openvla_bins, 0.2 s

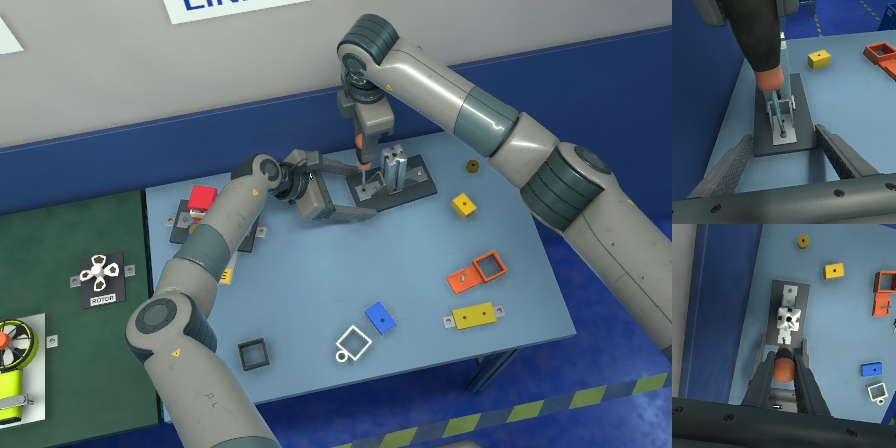R 53 -138 1110, 3 43 90, 30 86 -42, 27. L 48 -64 1254, 72 7 69, 32 85 -42, 94. Base. Camera 1123, -3 -43 -90

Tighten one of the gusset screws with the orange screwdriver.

128 128 128 125 93 56 33 128 128 128 128 128 128 175 128 128 128
